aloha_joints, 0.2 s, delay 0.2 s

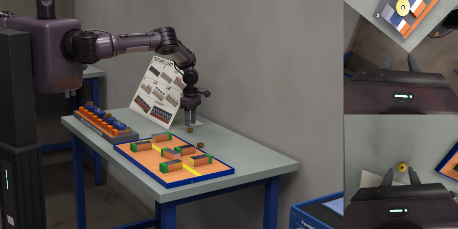R joints 94 27 -125 62 -62 18 25, 601 -258 30, 1 0 -100, -97 -22 0, 42. L joints 111 74 -124 116 -75 -1 -122, 392 346 90, 0 0 -100, -95 -30 0, 39. Torso joints 789. Base. Camera -1131 -1803 744, 69 66 -28, 69 -72 0
[1.936, 1.300, -2.157, 2.030, -1.318, -0.019, -2.136, 0.35, 1.648, 0.478, -2.178, 1.084, -1.076, 0.313, 0.443, 0.38, 0.789, 0.000, 0.000, 0.000]

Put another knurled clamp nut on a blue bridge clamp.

[1.936, 1.299, -2.157, 2.029, -1.317, -0.019, -2.136, 0.35, 1.602, 0.476, -2.178, 1.070, -1.041, 0.291, 0.443, 0.38, 0.789, 0.000, 0.000, 0.000]
